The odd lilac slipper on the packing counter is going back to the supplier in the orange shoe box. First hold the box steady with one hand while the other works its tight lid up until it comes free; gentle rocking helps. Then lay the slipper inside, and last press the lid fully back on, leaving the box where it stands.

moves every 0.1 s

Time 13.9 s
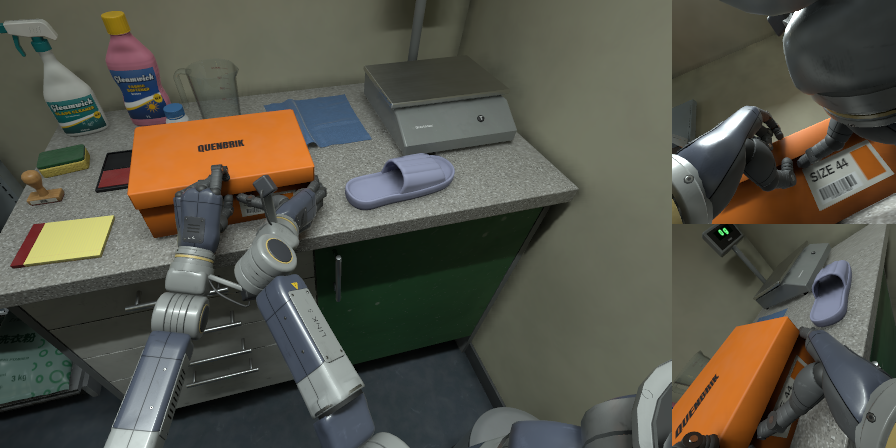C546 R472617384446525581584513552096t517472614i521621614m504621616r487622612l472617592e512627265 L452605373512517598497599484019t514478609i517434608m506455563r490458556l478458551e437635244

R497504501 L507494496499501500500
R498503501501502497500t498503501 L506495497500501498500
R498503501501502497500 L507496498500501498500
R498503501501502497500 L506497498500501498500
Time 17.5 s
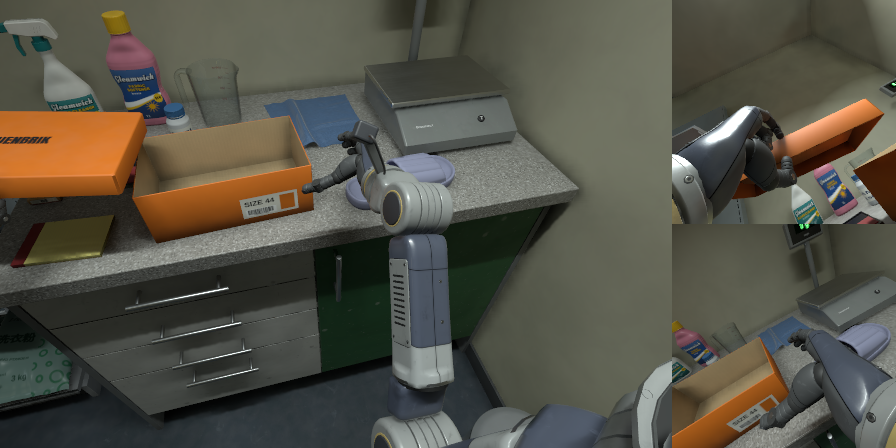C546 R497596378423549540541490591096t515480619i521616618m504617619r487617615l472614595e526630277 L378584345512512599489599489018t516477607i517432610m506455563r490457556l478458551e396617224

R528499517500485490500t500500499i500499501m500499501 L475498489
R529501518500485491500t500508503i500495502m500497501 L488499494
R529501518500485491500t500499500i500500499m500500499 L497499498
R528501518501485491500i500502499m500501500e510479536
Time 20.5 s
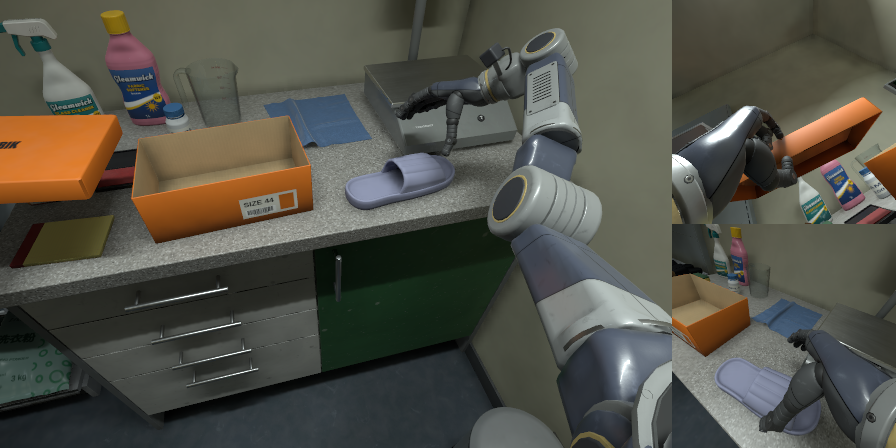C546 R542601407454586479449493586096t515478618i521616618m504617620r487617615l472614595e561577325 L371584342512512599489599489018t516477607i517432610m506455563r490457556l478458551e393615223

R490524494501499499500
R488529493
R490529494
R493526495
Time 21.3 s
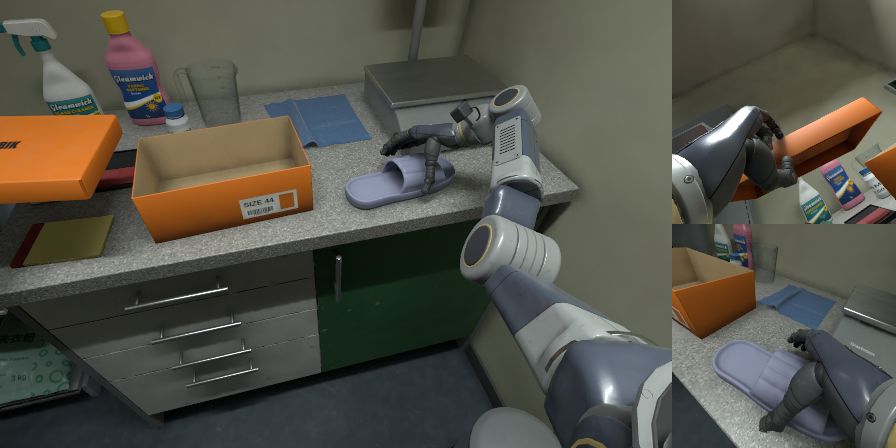C546 R536622404455587479448493585096t515478618i521616618m504617620r487617615l472614595e555593321 L371584342512512599489599489018t516477607i517432610m506455563r490457556l478458551e393615223

R500505499
R501501499
hold
Rt500504503i500496503m500495503r500497502l500496503
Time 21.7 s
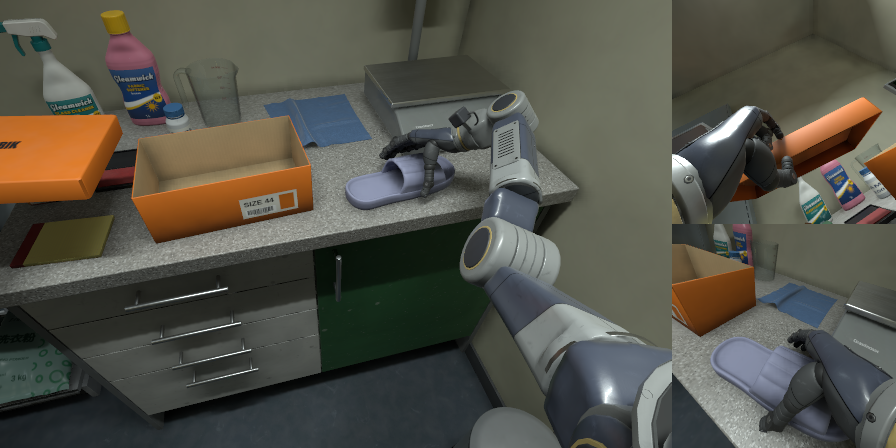C546 R536624404455587479448493585096t515478618i521616618m504616620r487617615l472614595e555593320 L371584342512512599489599489018t516477607i517432610m506455563r490457556l478458551e393615223

Rt500512506i500488507m500487506r500490506l500489508
Rt500514506i500487506m500487505r500490506
Rt500514504i500485504m500488503r500489504l500491506
Rt500499500i500488501m500489500r500489501l501491505
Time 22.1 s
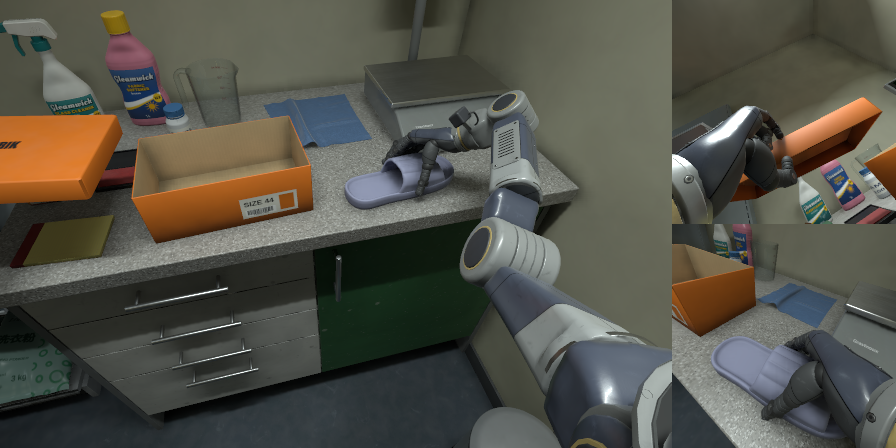C546 R536624404455587479448493585096t515489623i521600626m504601626r488604622l472602604e555593320 L371584342512512599489599489018t516477607i517432610m506455563r490457556l478458551e393615223

Rt500497499i500503499m500488500r500488500l501491504 L501499499t501484493i504518490
Rt500505501i500503499m500502500r500496500l500501500
Rt500517504i500499501m500504501
Rt500524504i500491502m500501500l499505498
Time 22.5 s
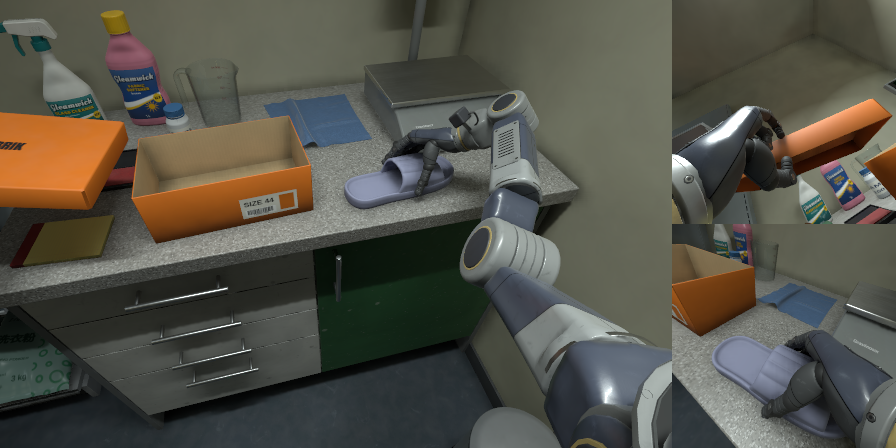C546 R536624404455587480448493585092t516493624i521600626m504599626r487598621l472601604e555593320 L371584342512512599489599489018t515477607i519432610m506455563r490457556l478458551e393615223

Rt500518503i500492502m500497500r500498500l500504498
R500499499t499519503i500487501m500491499r500496501l501499500
R500495499m500491500r500495501l501497502
R500489498i500488501m500491500r500495501l500502499
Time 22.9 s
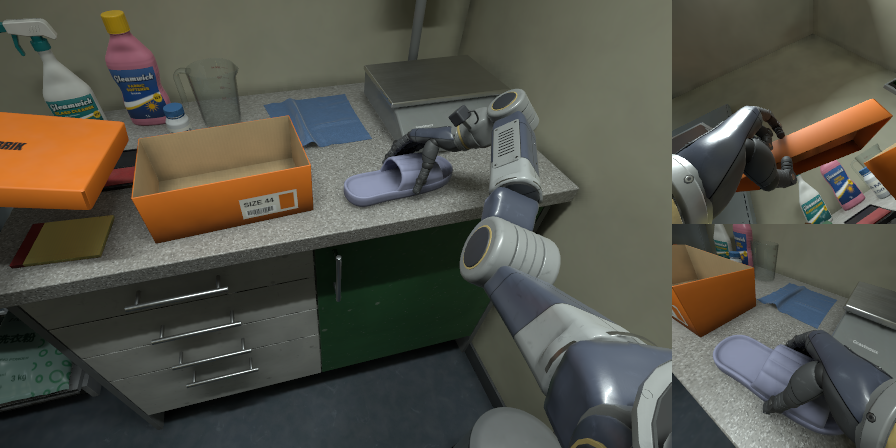C546 R536623404455587479448493585085t515496625i521597626m504597625r487597622l472601604e555593320 L371584342512512599489599489018t515477607i519432610m506455563r490457556l478458551e393615222

R501479498m500493500l499504498
R501471499t500517502
R501462499l500499500
R500457498i500490501m500493500l500499500
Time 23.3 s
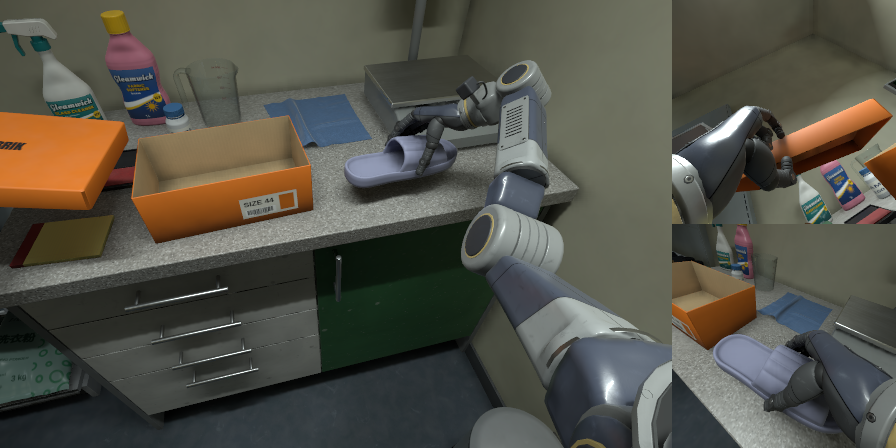C546 R536609404455587480448493585081t515499626i521595626m504595625r487595622l472603603e555589322 L371584342512512599489599489018t515477607i519432610m506455563r490457556l478458551e393615222

R500455498
R501456499i499490501r500497500l500504498 Lt503484493
R501464499
R501474498t501515502m500494500
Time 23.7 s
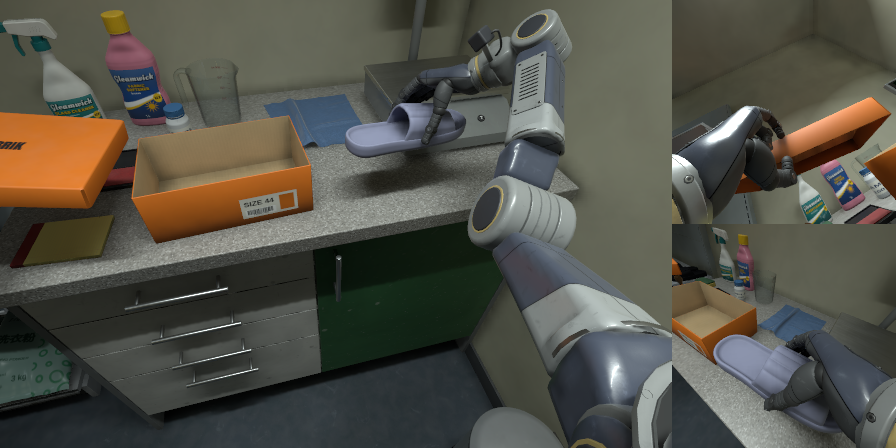C546 R536592404455587479448493585079t515500626i520594626m504593626r487593622l472607601e556580325 L371584342512512599489599489018t516477607i519432609m506455563r490457556l478458551e393615223

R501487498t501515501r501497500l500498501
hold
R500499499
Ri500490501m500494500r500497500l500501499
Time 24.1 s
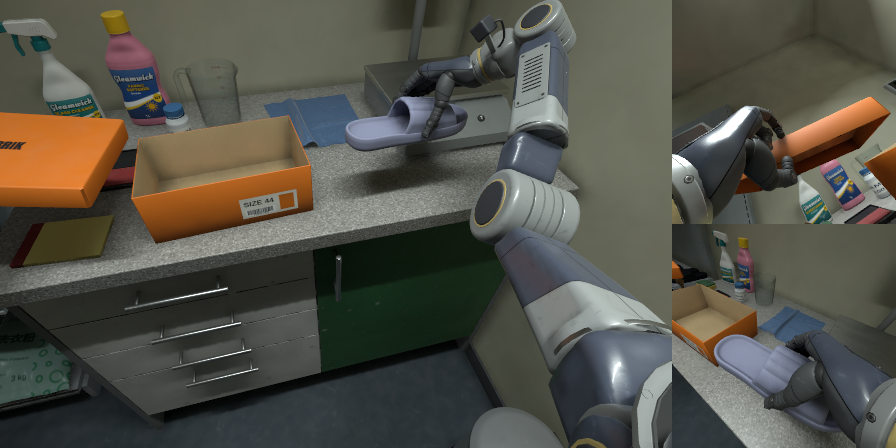C546 R536590404455587479448493585076t516502626i520593626m504593626r488592622l472605602e556578325 L371584342512512599489599489018t516477607i519432609m506455563r490457556l478458551e393615222

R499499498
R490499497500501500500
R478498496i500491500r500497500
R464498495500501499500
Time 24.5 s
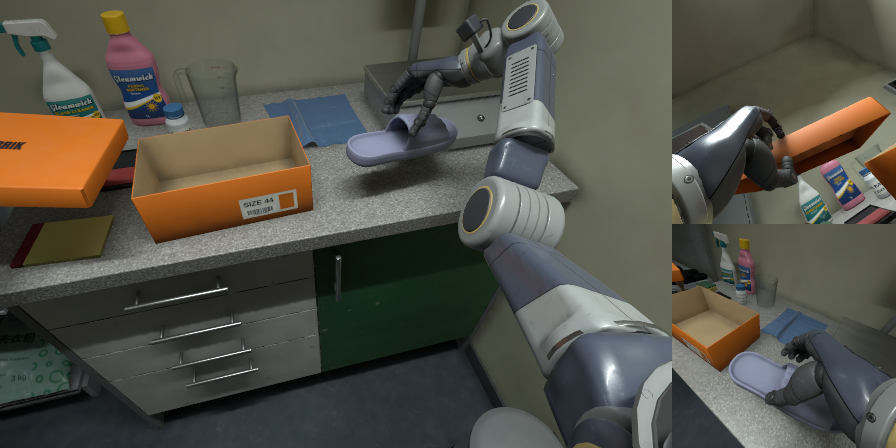C546 R529590403455587480449493586061t516511627i520585627m504588626r488590622l472606601e553580325 L371583342512512599489599489018t516477607i519432609m506455563r490457556l478458551e393615223

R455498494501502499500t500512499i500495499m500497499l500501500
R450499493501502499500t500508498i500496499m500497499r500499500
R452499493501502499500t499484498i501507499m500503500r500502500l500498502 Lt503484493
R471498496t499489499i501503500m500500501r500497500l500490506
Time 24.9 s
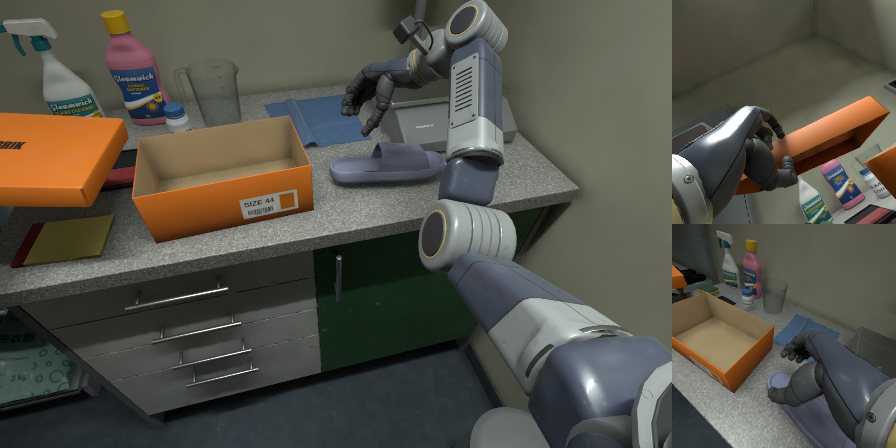C546 R508589401456588482451493587062t515510626i521586626m504588625r488590622l472605602e541586323 L371584342512512599489599489018t517477607i519432609m506455563r490457556l478458551e394615223

R492499498t499489499i500506500m500503501r500501500l500488506
Rt500496499i500504500m500502500r500502500l500492504
R502500499l500495502
Rt500497500i500503500m500503500r500503500
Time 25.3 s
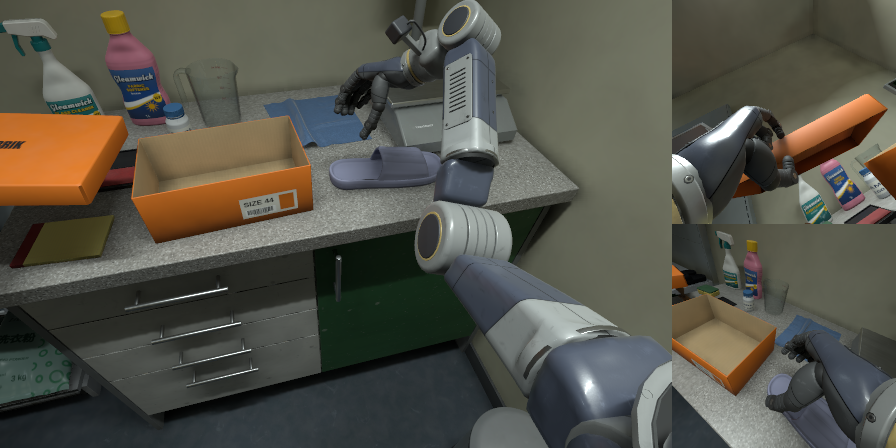C546 R508589401456588482451493587072t515504624i521590626m504590626r488591622l472594607e539587323 L371584342512512599489599489018t518477608i519432609m506455563r490457556l478458551e393615223

R506502502500502500500t500490500i500510500m500510500r500510500l500506497
R514506505500504500500t500483498i500517498m500518499r500517499l500513493
R524512510500507501500t500479493i500521492m500521494r500519495l501516491
R532518515500510502500t500484493i500513494m500516494
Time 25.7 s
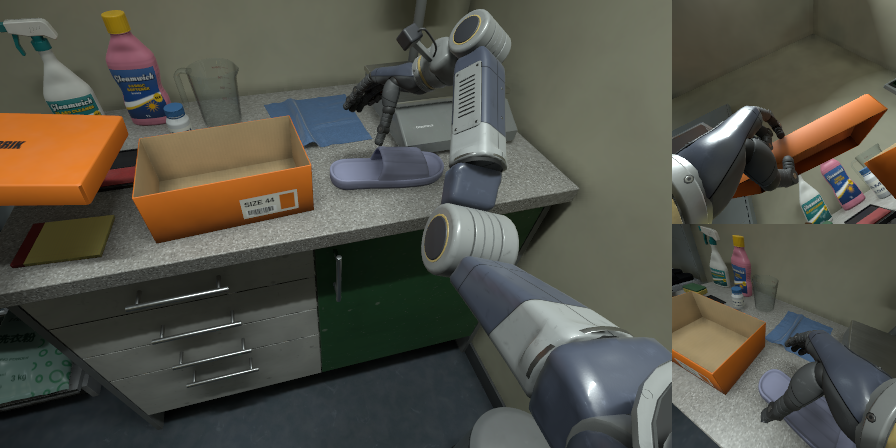C546 R515593405454587486459492591096t515484621i521610621m504611622r488610619l472608599e542588323 L371584342512512599489599489018t518477608i519432609m506455563r490457556l478458551e394615223

R536520516499512502500t500490495i500508495r500509495l500508494
R536519516499512501500t500496498l499504497
R530516514500510501500i500502499
R522513510500508501500
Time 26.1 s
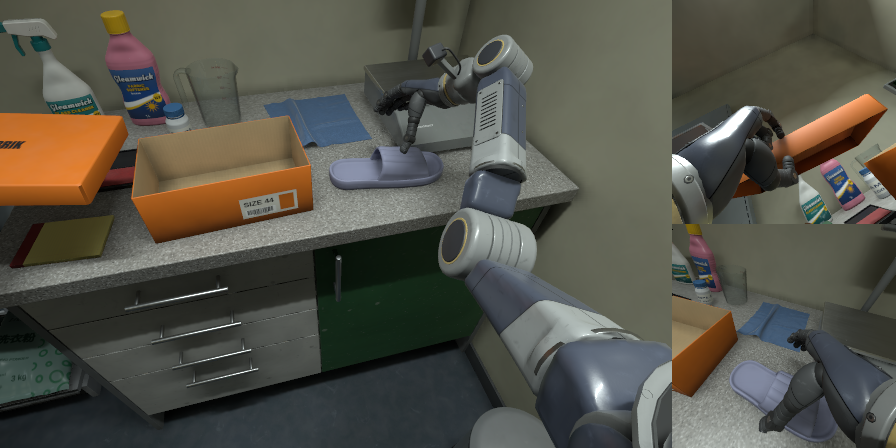C546 R529601412450586493474493596096t515477618i521616618m504616620r487617616l472613596e548590322 L371584342512512599489599489018t518477608i519432609m506455563r490457556l478458551e393615223

R513507505500505500500
R505502501
R500504499
R498511498
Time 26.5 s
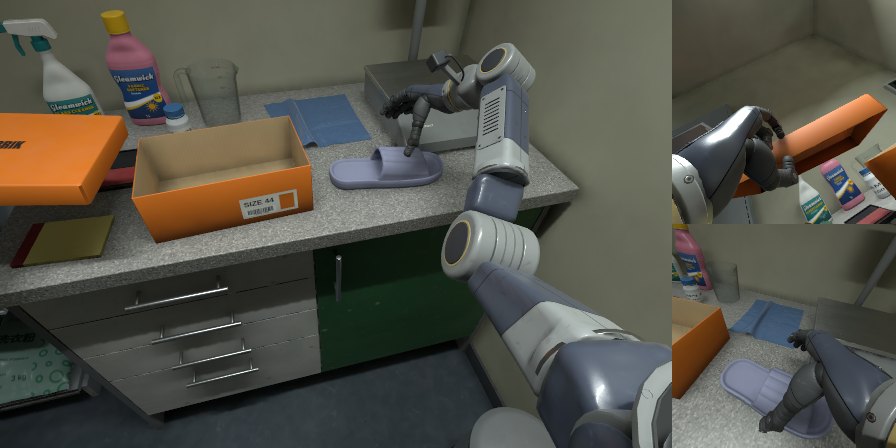C546 R531604414450586494477493597096t515477618i521616618m504616620r487617616l472614595e549591322 L371584342512512599489599489018t518477608i519432609m506455563r490457556l478458551e393615223

R496519498
R495525499
R495526498
R496524498
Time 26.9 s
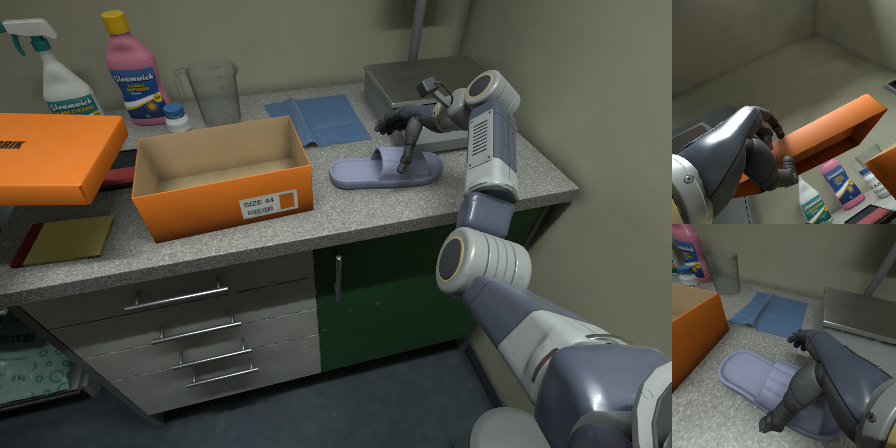C546 R528615413450586494477493597096t515477618i521616618m504616620r487617616l472614595e548596319 L371584342512512599489599489018t518477608i519432609m506455563r490457556l478458551e393615222

R497520498
R498518498
R499515499
R499511499
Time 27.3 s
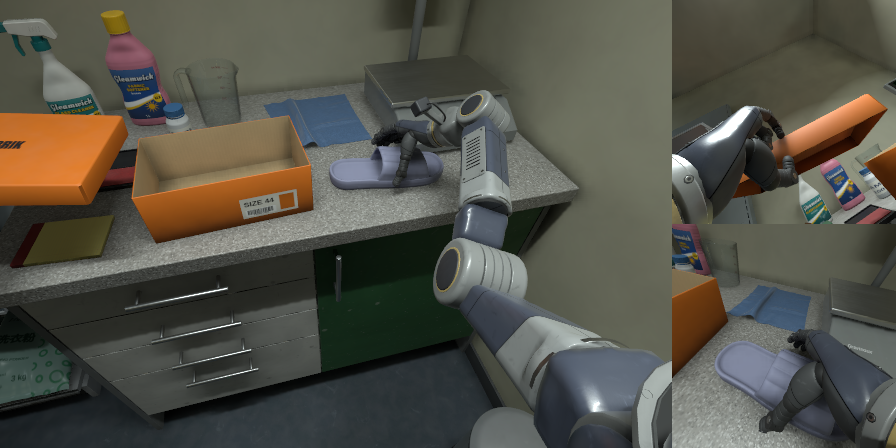C546 R527623413450586494477493597096t515477618i521616618m504616620r487617616l472614595e547599318 L371584342512512599489599489018t518477608i519432609m506455563r490457556l478458551e393615223

R500506499
hold
hold
Rt500501500i500498501m500498501r500499501l500498501
Rt500510505i500489506m500490505r500491506l500491507
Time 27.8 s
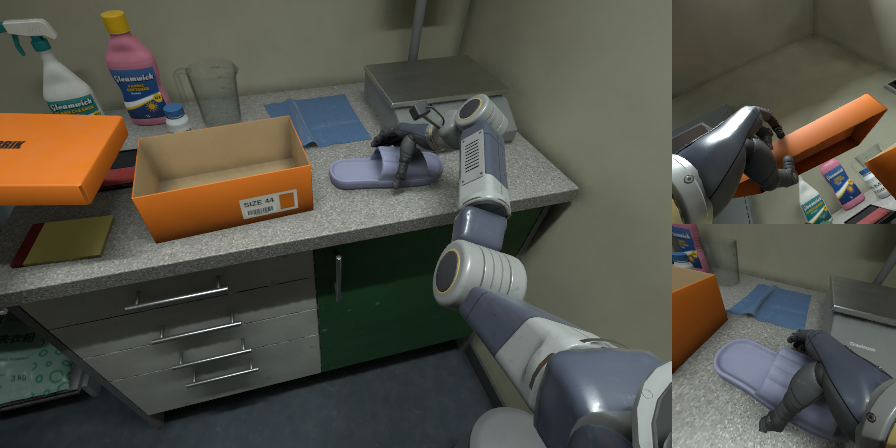C546 R527624413450586494477493597096t515478618i521615619m504615620r487616616l472612597e547600317 L371584342512512599489599489018t518477608i519432609m506455563r490457556l478458551e393615223

Rt500512506i500488506m500488505r500488506l500490507
Ri500488505m500488504r500487504l500490506
Rt500510503i500490502m500490501r500488501l501490506 Lt503483493
Rt500499500i500491501m500487501r500488500l500501500
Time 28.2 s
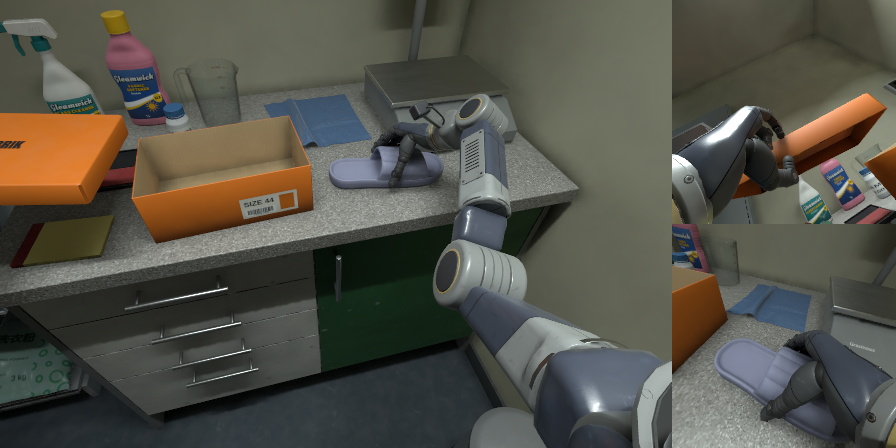C546 R527624413450586494477493597095t516489623i521599625m504599625r488599622l472600605e547600317 L371584342512512599489599489018t518477608i519433609m506455563r490457556l478458551e393615223

Rt499501500i500498500m501500500r500495500l500499500
Rt499508502i500498501m500502500l500502499
Rt500518504i500494502m500501500r500498500l500504498
Rt500520504i500491502m500497500
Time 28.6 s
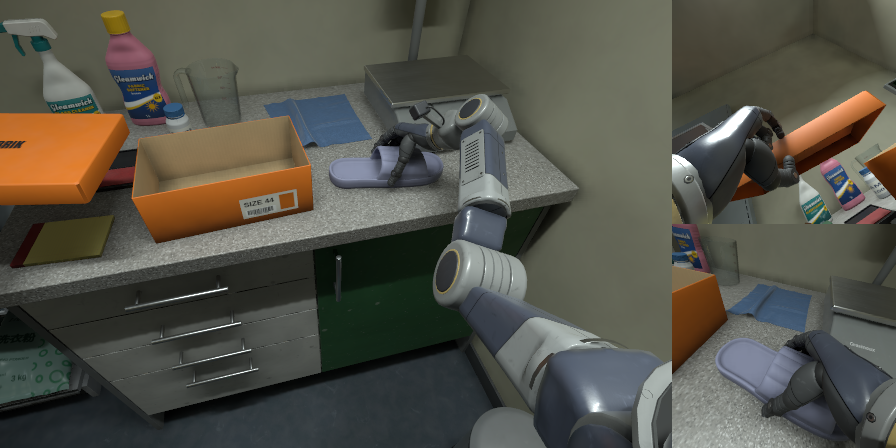C546 R527624413450586494477493597090t516493624i521597626m504598625r487597621l472604603e547600317 L371584342512512599489599489018t519477608i519433609m506455563r490457556l478458551e393615223

Rr500496501l500499500
Rt499518503i499485501m500492500r500494501l500499500
Rl500501499
R500496499l500504498
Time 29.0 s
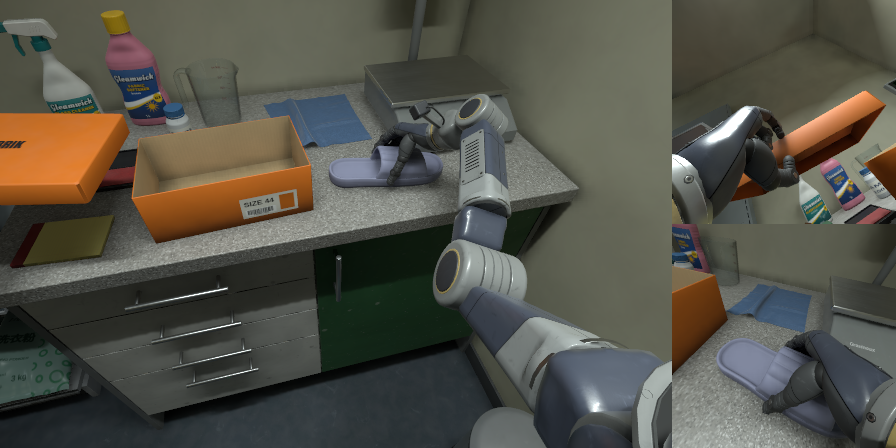C546 R527624413450586494477493597084t516496625i521595626m504595625r487595622l472604602e547600317 L371584342512512599489599489018t519477608i519433609m506455563r490457556l478458551e393615223

R500492498m500496500
R501482499m500496500
R501473499l500498501
R501464498
